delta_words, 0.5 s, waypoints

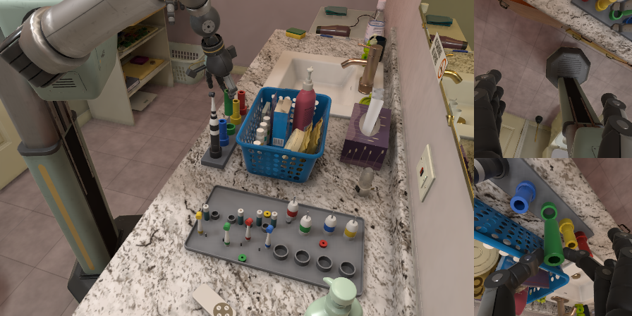R -28 498 907, 23 96 17, -50 -4 86, 19, tips 0 -18 144, 23 77 145, 0 18 146, -23 79 145. L -202 324 1110, 0 100 0, 6 0 -100, 126, tips 0 76 145, 23 -74 147, 0 -74 147, -23 -74 147. Base. Camera 670, 0 64 77, 100 0 0

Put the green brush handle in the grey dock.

R down 38 ccw 1 close 14t500514494i500500500m500478490r500500500 L left 1 tipaway 0 B500500500
